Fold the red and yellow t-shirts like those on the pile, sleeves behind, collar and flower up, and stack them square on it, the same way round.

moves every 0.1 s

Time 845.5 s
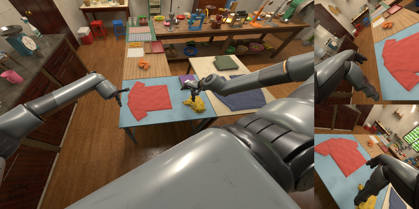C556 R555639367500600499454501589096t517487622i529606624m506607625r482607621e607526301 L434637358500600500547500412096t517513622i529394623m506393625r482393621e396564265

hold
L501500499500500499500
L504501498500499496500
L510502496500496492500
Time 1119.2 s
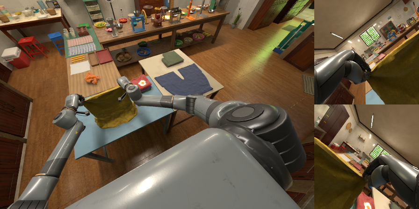C556 R435641388467583545451444567000t515551618i524553623m506559624r487552621e546598319 L374641355481583553529556422000t516457622i524444625m506443625r487450621e405605224

hold
hold
hold
hold
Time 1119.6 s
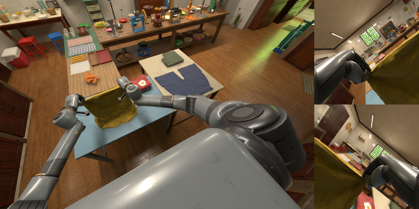C556 R435641388467583545451444567000t515551618i524553623m506559624r487552621e546598319 L374641355481583553529556422000t516457622i524444625m506443625r487450621e405605223

hold
hold
hold
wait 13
R499502502495500496500 L500502503494500498500
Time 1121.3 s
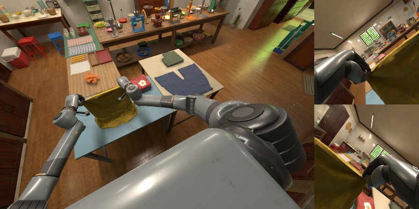C556 R435641388468584544451445567000t515551618i524553623m506559624r487552621e546598319 L374641355481584552529555422000t516457622i524444625m506443625r487450621e405605224

R497505504489500492500 L499505505488500496500
R496506505487500491500e489482517 L497507505485500495500e464461517
R496507506488500491500e488481516 L496509505485500495500
R497507506488500491500 L496507504485500495500
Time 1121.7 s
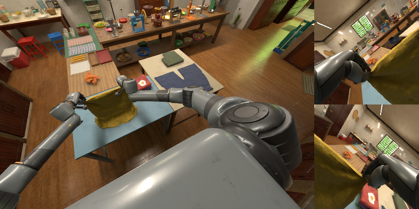C556 R435644389479594528445465576000t515551618i524553623m506559624r487552621e542591324 L373644356488594533533535412000t516457622i524444625m506443625r487450621e392590230

R498506504488500491500 L498505504486500495500
R500502501493500494500 L500502502491500497500
R500500499 L501500500
hold
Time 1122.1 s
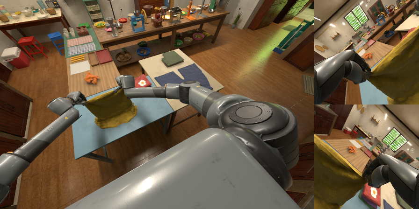C556 R434646390486597520442476578000t515551618i524553623m506559624r487552621e537587327 L373646357491597522534524409000t516457622i524444625m506443625r487450621e388583236

hold
R500499500
hold
hold
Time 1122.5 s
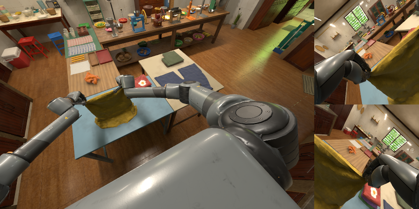C556 R434646390486597520442476578000t515551618i524553623m506559624r487552621e537587327 L373645357491597523534524409000t516457622i524444625m506443625r487450621e388583237

L501500499
R501499498 L501500498 B501500500
R502499497 L501499497 B502500500
R502500497 L501499497 B503500500
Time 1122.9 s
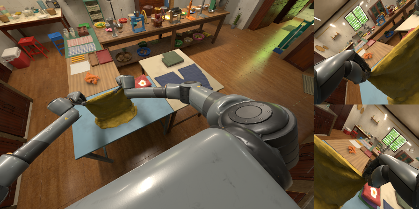C556 R434645389486597520442475578000t515551618i524553623m506559624r487552621e538587327 L373645356491597523534524409000t516457622i524444625m506443625r487450621e388583236

R502501497 L502500497 B504500500
R502501496 L503500497 B505500500
R503500496 L503500496 B506500500
R503500495 L503500495 B506500500
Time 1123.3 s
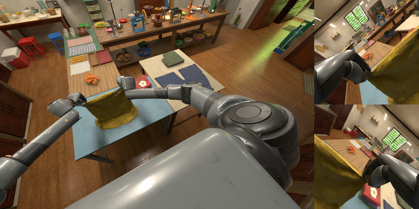C556 R436645387486597520443476578000t515551618i524553623m506559624r487552621e540588327 L374645354491597523534524409000t516457622i524444625m506443625r487450621e388583234

R503500494 L503500494 B506500500
R504499493 L503500493 B507500500
R504499493 L504499492 B508500501
R504501492 L504499492 B509500501
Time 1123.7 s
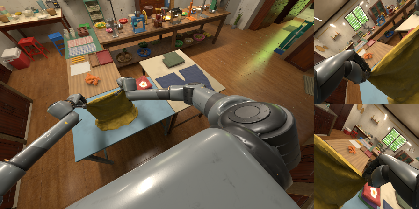C556 R437645385486597520442476578000t515551618i524553623m506559624r487552621e542588326 L376645351491597523534524409000t516457622i524444625m506443625r487450621e387584231

R505501492 L504501492 B510500500
R505500491 L505501492 B510500500
R505500491 L506500492 B511500500
R506500490e508499501 L506500490 B511500500
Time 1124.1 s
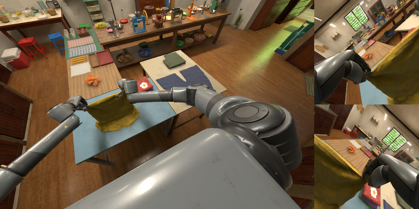C556 R439645380486597520443476578000t515551618i524553623m506559624r487552621e546590325 L378646348491597523534524409000t516457622i524444625m506443625r487450621e387584227

R506499490 L506499490 B512500500
R506500489 L506500489 B512500500
R506500489 L506500489500501499500e497497490 B513500500
R506500489 L506500489e496496490 B514500500
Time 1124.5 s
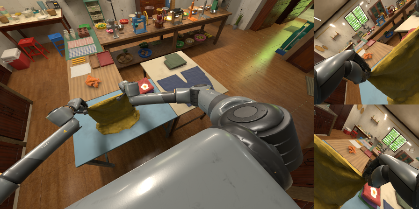C556 R442645376486597520442476578000t515551618i524553623m506559624r487552621e550590325 L381645343492597523533524409000t516457622i524444625m506443625r487450621e386584222

R506500488 L506500488500500500500e498498489 B514500501
R507501488 L506500487 B514500501
R507500487 L507499486 B515500501
R508499486 L508500487 B515500500
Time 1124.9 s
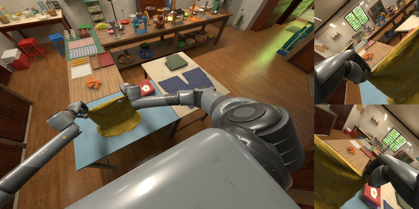C556 R445645370486597520442475578000t515551618i524553623m506559624r487552621e554591324 L384645337492597523533524409000t516457622i524444625m506443625r487450621e386583217

R508500487 L507500488 B515500500
R508500487 L508500487 B516500500
R508500486499501500500 L508500486 B516500500
R508500486 L507500486 B516500500
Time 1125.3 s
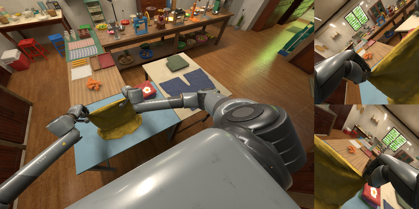C556 R449645364486597519443476579000t515551618i524553623m506559624r487552621e559593321 L387646331492597523533524409000t516457622i524444625m506443625r487450621e386583211

R508500485500500500500 L508500486 B517500500
R508500485e509500498 L508500485 B517500500
R508501485 L508500485 B517500501
R508500486 L508500485 B517500501
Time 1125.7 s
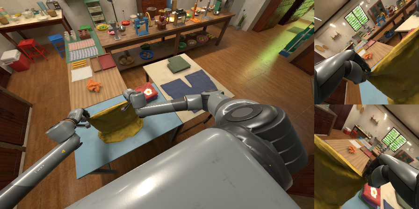C556 R452646357486597520443476579000t515551618i524553623m506559624r487552621e563593320 L391646325492597523533524409000t516457622i524444625m506443625r487450621e386583205

R507500485 L508500485e499495488 B517500500
R508500485 L508499486 B517500500
R509500485 L508499486 B517500500
R509500486 L508500486 B517500501
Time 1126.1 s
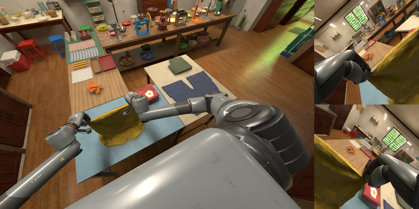C556 R456645351486597520443476579000t515551618i524553623m506559624r487552621e567594318 L394645318492597523533524409000t516457622i524444625m506443625r487450621e386581200

R508500485 L508500486500501500500 B517500501
R508500485e507500497 L508500485 B517500500
R508500485e507499497 L508500485 B517500500
R508500486e507500496 L508500486 B517500500
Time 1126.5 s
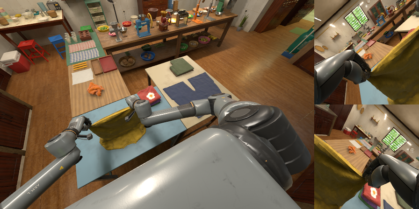C556 R459645344486597520443476578000t515551618i524553623m506559624r487552621e571595316 L398645312492597523532524409000t516457622i524444625m506443625r487450621e387580195

R508500486 L508500486 B517500500
R508500486 L507500486 B516500500
R508500486 L507500486 B516500500
R508500486 L507500486 B516500501
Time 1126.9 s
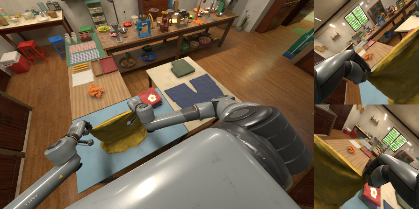C556 R463645338486597520443476579000t515551618i524553623m506559624r487552621e574595313 L401646306492597523532524409000t516457622i524444625m506443625r487450621e388579189

R507500486 L508499487 B515500501
R506500487 L507500487 B515500501
R507500487500501500500 L507500487e501494492 B515500500
R507500488 L507500488e500494493 B514500500
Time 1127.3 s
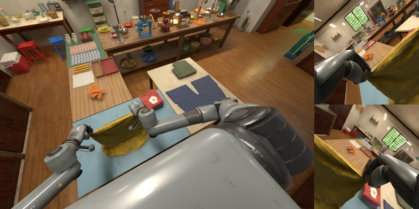C556 R466645332486597520444476579000t515551618i524553623m506559624r487552621e577596311 L404645300492597523532524409000t516457622i524444625m506443625r487450621e389577185

R507501489 L507500488 B513500500
R507500488e505498498 L506500488 B513500500
R507500488 L506500489 B513500500
R506500489 L506500490 B513500500
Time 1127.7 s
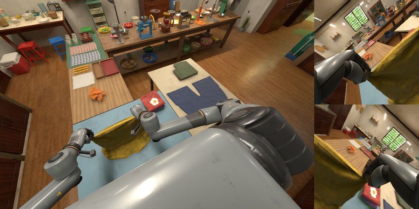C556 R469646327486597520444476579000t515551618i524553623m506559624r487552621e579596309 L407646295492597523532524409000t516457622i524444625m506443625r487450621e390575182

R505500490 L505500490 B512500500
R504500491 L505500490 B511500500
R505500491 L505499491 B510500500
R505500490 L505500491 B510500500
